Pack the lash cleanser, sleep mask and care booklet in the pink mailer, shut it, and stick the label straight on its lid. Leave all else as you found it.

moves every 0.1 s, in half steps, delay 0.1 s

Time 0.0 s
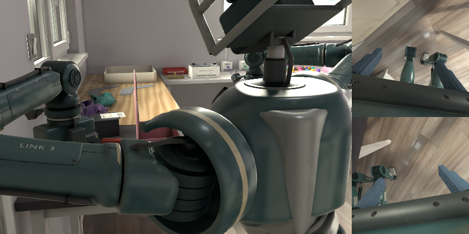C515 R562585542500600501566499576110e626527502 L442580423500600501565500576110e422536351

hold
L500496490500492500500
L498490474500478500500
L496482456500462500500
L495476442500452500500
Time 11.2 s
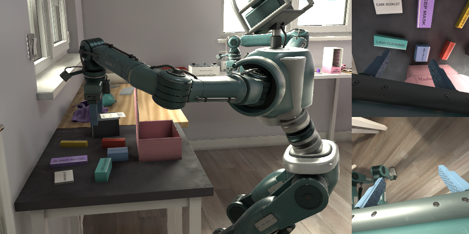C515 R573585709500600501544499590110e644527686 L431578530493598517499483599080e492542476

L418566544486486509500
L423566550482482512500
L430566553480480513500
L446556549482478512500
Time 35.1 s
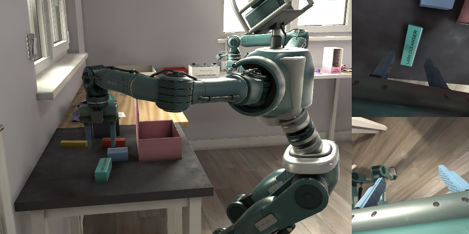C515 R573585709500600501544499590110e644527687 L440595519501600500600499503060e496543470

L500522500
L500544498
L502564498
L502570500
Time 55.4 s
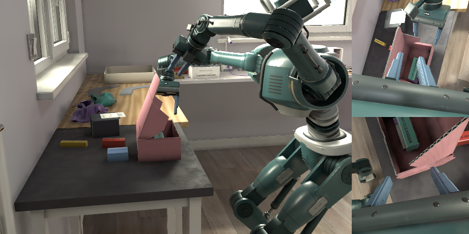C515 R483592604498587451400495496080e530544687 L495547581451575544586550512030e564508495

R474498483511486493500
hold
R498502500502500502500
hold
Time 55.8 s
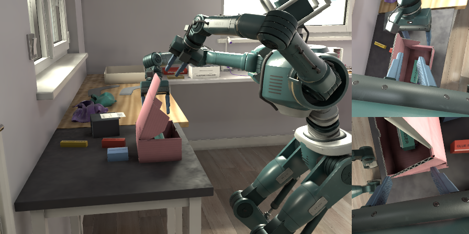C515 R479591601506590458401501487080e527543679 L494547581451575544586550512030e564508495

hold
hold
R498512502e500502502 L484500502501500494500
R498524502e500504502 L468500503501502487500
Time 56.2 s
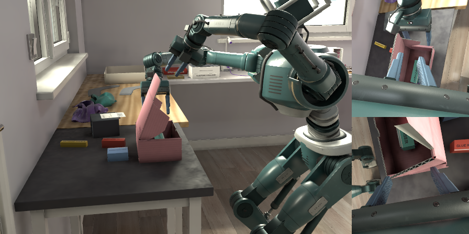C515 R479591601505591458401500487080e527543679 L494547581451575544586550512030e563508496

R498534502 L454506506502502483500
R498534500 L451514509503500485500
R500528500 L454518513502500489500e467514534
R500520500 L460522513501500494470
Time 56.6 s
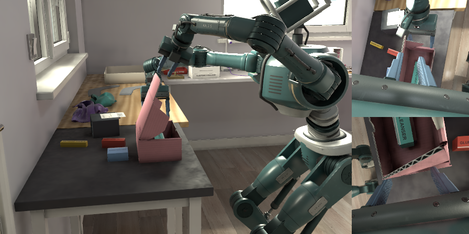C515 R479598601505591458401500487080e527546679 L485549583460579545591540512030e555512503

R500516502 L470522513
L476522512
L485512507
hold
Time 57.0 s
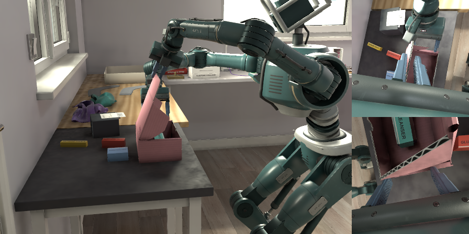C515 R479598601505590457401499487080e527546680 L479553586461580546592538511006e552515506

hold
L500502498498500502500
L504506499497500515500
L508510500495500530500
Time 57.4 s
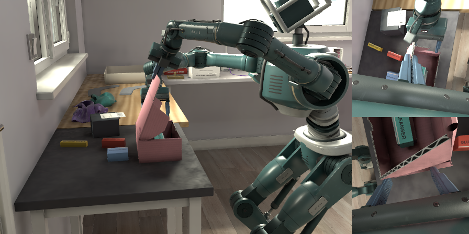C515 R479598601505590457401499487080e527546680 L479553586459579545591540512002e553514505

L514516499492500547500
L516520498490498556500e550440493
L516524498491500551500e541444507
L514524497491500543500e515482501
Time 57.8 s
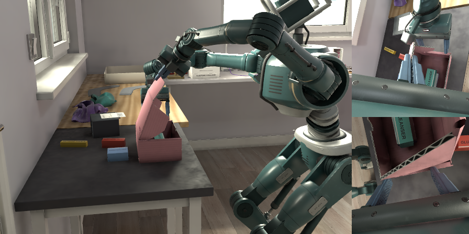C515 R479598601505590457401499487080e527546679 L483555586434562542572569510002e561504503

L510524498492500539500e485536479
L506526499491500543500e464582461
L504528499491500549500e454612461
L502530498492500555500e457614473
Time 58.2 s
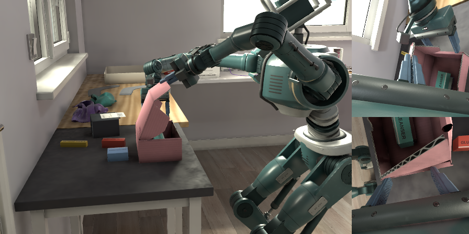C515 R479598601505590457401499487080e527546679 L486559587417540540546589506002e555518497

L497532497491500560500
L498534498491500558500
L500538498493500549500
L502546500495500530528
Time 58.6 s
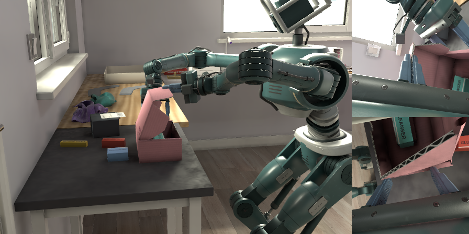C515 R479598601505590457401499487080e527546679 L487564587408503538504600501002e548539496

R500514502 L504556499498500502500e491536504
L502556500502500481500e497512503
L502550498503500469500e502498500
L513538495505500466500e507488494
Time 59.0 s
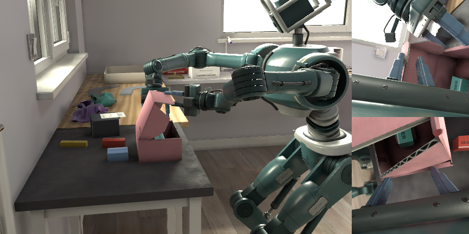C515 R479598601505590457401499487080e527546679 L488574587408502539502600501031e547543497

L532516487502498473500
L543490484500498475540
L545466490501496469540
L533448499503494460538
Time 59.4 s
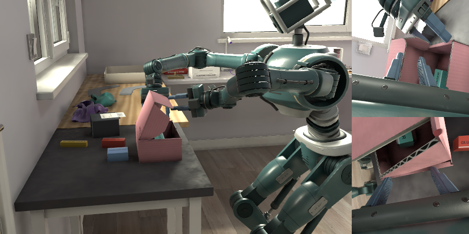C515 R479598601505590457401499487080e527546679 L495575585410519539522598502040e551536493

L510438506502494454500
L492432508503494450500
L477432505504494448500
L463434498506494447500e516452515
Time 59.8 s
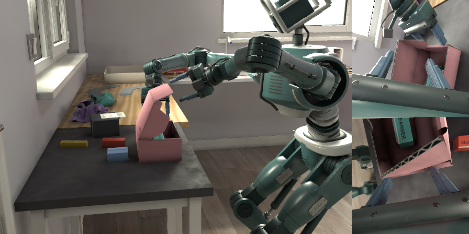C515 R479598601505590457401499487080e527546679 L497561586419547536552585505074e558517495

L451440493506496447500e491496512
L440452489509498442500e470518523
L434466489511500440500
L435482492513502442500
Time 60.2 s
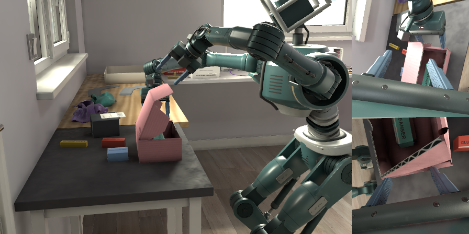C515 R479598601505590457401499487080e527546679 L486549584442573537580559511074e553517501

L437500496515502447500
L447520500514502454500
L461538507513502458500
L483550508511502467496
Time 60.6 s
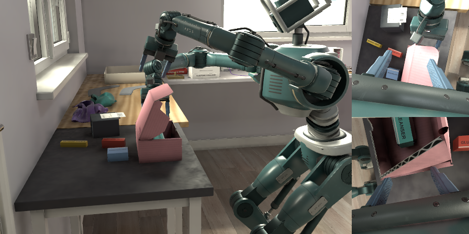C515 R479598601505590457401499487080e527546679 L475550584473585545596524513074e544525515

L506554507506500480500
L519556502502500491488e501522477
L519558502501500496500e504520472
L515558501502500500487
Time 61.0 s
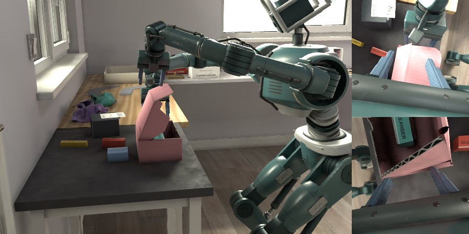C515 R479598601505590457401499487080e527546679 L476561585485586548599510512062e542530513

L515552501499500504500
L515546501496498511493
L519540502496500517500
L523540503495500524500
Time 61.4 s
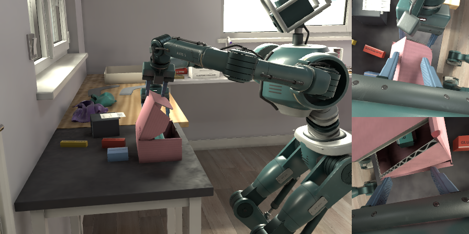C515 R479598601505590457401499487080e527546679 L479570586480585548598515513046e544533506

L521538501495500530500
L516538500493500532500e521490466
L512536499494500534500
L510536500494500536500
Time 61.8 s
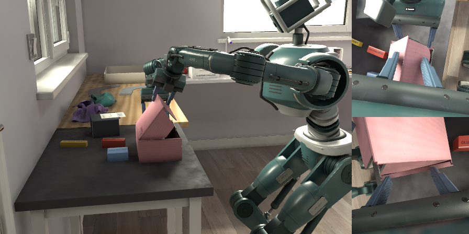C515 R479598601505590457401499487080e527546679 L485577587463581546593536512046e548532499

L510538500494500536500
L510538500494500536500
L508538498494500536497
L506534499495498534496
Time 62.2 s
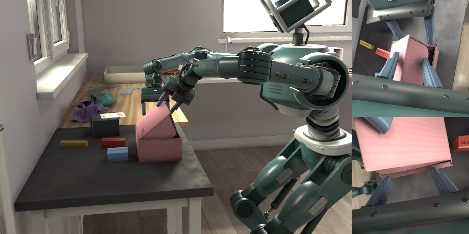C515 R479598601505590457401499487080e527546679 L488584587443570543580559510046e550534495

L504530499495498530500
L502522500497498521500e497524497
hold
hold
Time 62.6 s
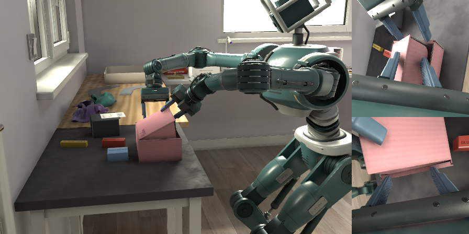C515 R479598601505590457401499487080e527546679 L489589587431559542568573509043e549539495

hold
L503506497501500487515
L511512495502498475500
L516520496503496470500
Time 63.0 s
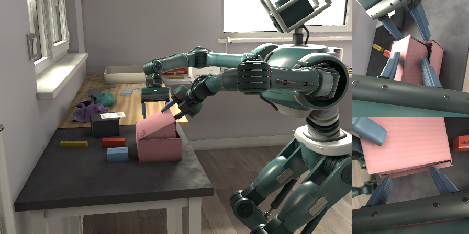C515 R479598601505590457401499487080e527546679 L490589587435563542572569509052e550537495

L518530500503498477500
L518542500503500485500
R500512502 L514546499500500492500
R499496504 L508540500
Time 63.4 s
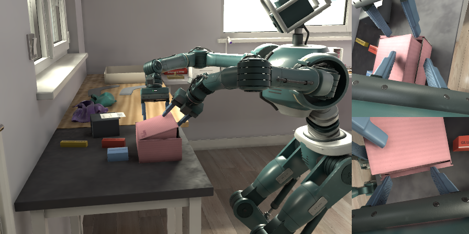C515 R479598601505590457401499487080e527546679 L494595587443570543581558511058e549539495

R495480507501500504460 L504532501
R483464516499498515460 L502524502
R473464527498496525460 L502518502
R460482542494494538460e524490550
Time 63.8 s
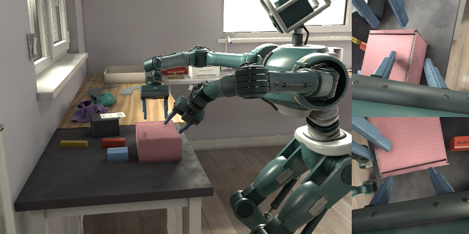C515 R476593603499591457401493486062e528544683 L495601587444571542581558511058e549543495

R451498554492494547466e531504563 L502504500
R445506564489492552500e536516568 L504488499
R443508562490490554500e542524568 L507466494499498494500
R444506562488492554500e541532560 L505446476500496490500
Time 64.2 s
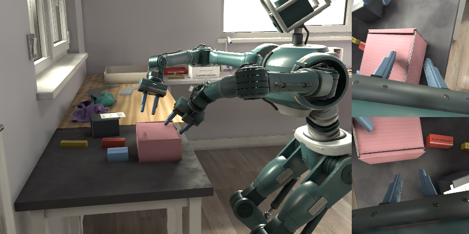C515 R466593615472583452410460482026e536546696 L495600587444571542581557511058e549540494

R446504560485492553500e542534556 L502440454498496484460
R449504557485494553500 L498446429499494476460
R453502554486494555500 L492456412497492468460
R458500549483496553500 L486466403498490466460
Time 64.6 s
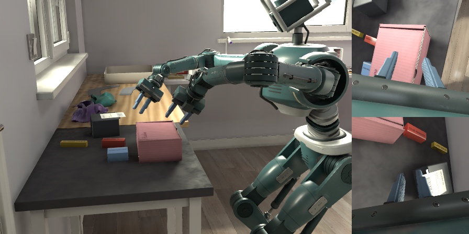C515 R456594628447563443433427482024e545554706 L495588575453579539588546514042e557531487

R461498544483496551500 L481472400500490465463
R469498536485498542500 L478478396502492465500
R478498530489500533500 L476482397503494467500e513506487
R488498517494500520500 L475482399501494469500
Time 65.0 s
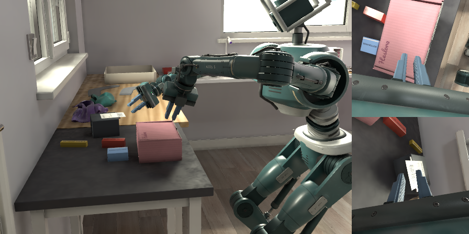C515 R449593636432536436461408490024e551565710 L491583554471588537595523520006e562532482

R495500507 L476480405499494469500
R498498498500500502500 L479482419500494473500
R500502498 L484486438502496481500
L490492465500498490500
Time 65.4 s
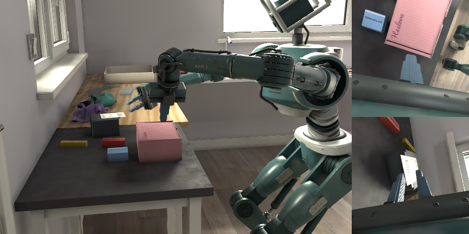C515 R448593637430531436467406491024e551567710 L486579535489592537597503524000e560533483

hold
hold
hold
R495514487500502500500 L500500500
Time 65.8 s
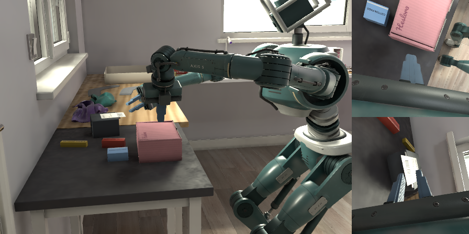C515 R448593637430531436467406491024e551567710 L485578532491593536597500524000e559533484

R486526474
R476530468500502500500
R470524476500502500495e473510471
R469516482e477512472
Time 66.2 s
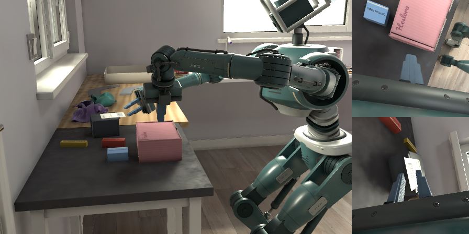C515 R444598633429531437467406491024e546570705 L485578532491593536597500524000e559533484

R471506490
R485502495500500500495
R496498499
R500494502500500500496
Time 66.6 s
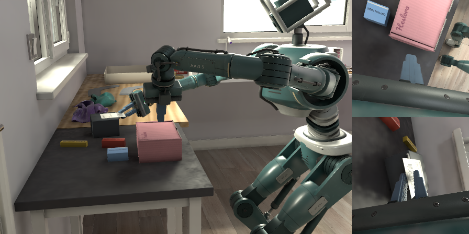C515 R440599631429531437467406491014e544572701 L485578532491593536597500524000e559533484

hold
R500498500500500500497
hold
R500502500500500500497
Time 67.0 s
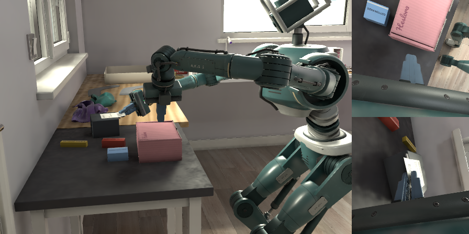C515 R440598631429531437467406491003e544571702 L485578532491593536597500524000e559533484

hold
R500502500
R500492500
R500478500
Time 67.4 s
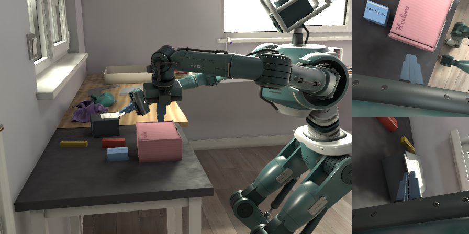C515 R440598631429530437468406491000e544571702 L485578532491593536597500524000e559533484

R502464500498500502500
R502458500499500504500
R500452500497500507500
R498454500498500509500
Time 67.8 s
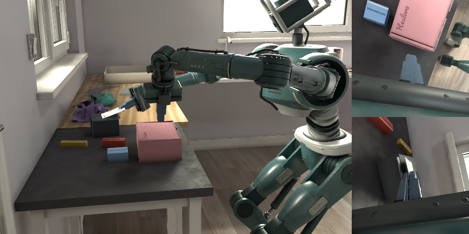C515 R440590631428529437469405492000e544566703 L485578532491593536597500524000e559533484

R500464500
R500478500499500504500
hold
hold
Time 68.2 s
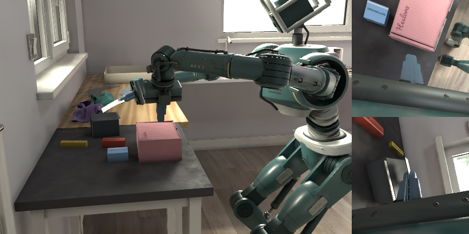C515 R440584631427525437473404493000e544565704 L485578532491593536597500524000e559533484

hold
R513496487505490495500e496490499
R526494469511476487500
R544490451519466483500
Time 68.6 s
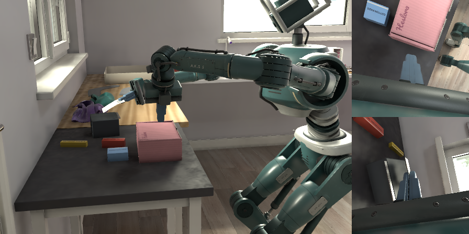C515 R441583629431528434471405490000e543564704 L485578532491593536597500524000e559533484

R557490438523460482500
R570488429526466488500
R576488421525474494500e483454488
R577490417519490502500e488450492
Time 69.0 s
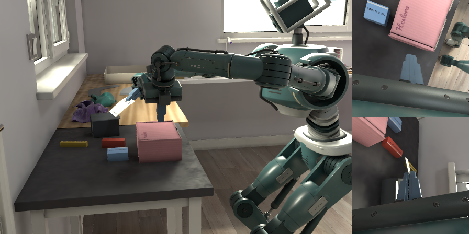C515 R453581616452546425467412467000e540558701 L485578532491593536597500524000e559533484

R574492419512504508500e492458494
R562498430503512512500e495472495 Le500498500
R551498443497514513500e494496493 Le500498500
R544502449495516513500e493534487
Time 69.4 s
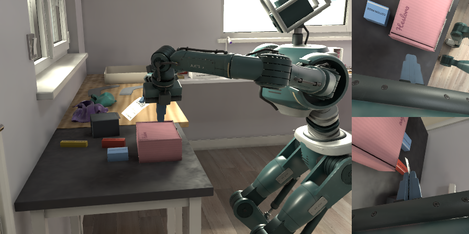C515 R467580600447549431471413461000e538552700 L485578532491593536597500524000e559533484

R543502447491520516500e491576479 L494500512
R544504443486524518500e492608465 L488502529
R545506438482528519500e493626444 L482504547
R550508433477530516500e497626423 L473506570e463492545
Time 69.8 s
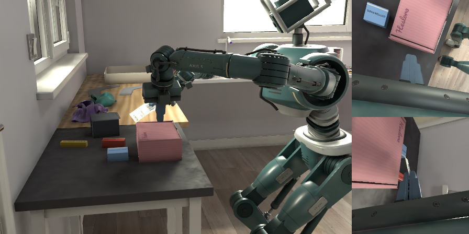C515 R476581588432537436476407471000e536572692 L484578536491593536597500524000e556533487

R555514428472530513500e504620409 L463508590e451494565
R551516435473524506500 L459508606e444498578
R541516447476516501500 L459508606e445504584
R524508470485508499500 L463508590e460506575
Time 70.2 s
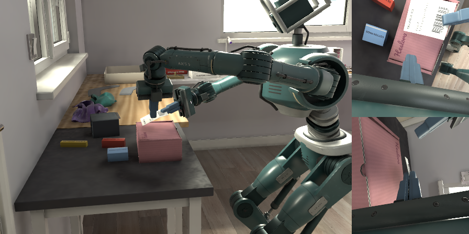C515 R487584573419521445480402493000e538592675 L476580556491593536597500524000e546532503

R509504488 L471506572e469508562
L483504543e482504539
hold
hold
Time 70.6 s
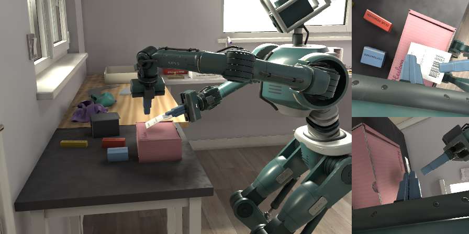C515 R489585571418519446479402498000e538594673 L472581569491593536597500524000e542533512

hold
hold
hold
R500510502 L502512500500502500500
R501520504 L502526502
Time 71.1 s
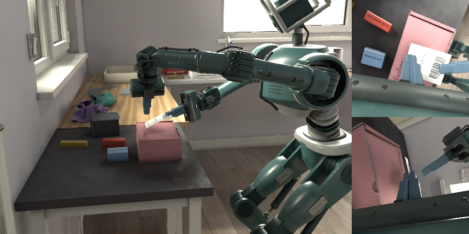C515 R489585571418519446479402497000e538594673 L472581568491593536597500524000e542534512

R499530504 L502542502
R498534502 L504548501
R500532500 L504550501
R502522500 L505546503
